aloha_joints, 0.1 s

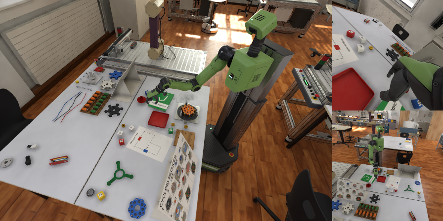R joints 24 14 91 -81 22, 604 -288 840, 0 0 -100, 92 -40 0, 29, tips 15 16 124, 15 77 126, 6 43 74, -10 40 66. Torso joints 687. Base. Camera 916 605 1789, -30 -60 -74, -91 41 3
[0.422, 0.249, 1.589, -1.411, 0.380, 0.30, 0.015, 0.016, 0.124, 0.015, 0.077, 0.126, 0.006, 0.043, 0.074, -0.010, 0.040, 0.066, 0.687, 0.000, 0.000, 0.000]

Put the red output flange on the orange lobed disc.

[0.417, 0.250, 1.601, -1.415, 0.381, 0.30, 0.015, 0.016, 0.124, 0.015, 0.077, 0.126, 0.006, 0.043, 0.074, -0.010, 0.040, 0.066, 0.687, 0.022, 0.000, -0.028]
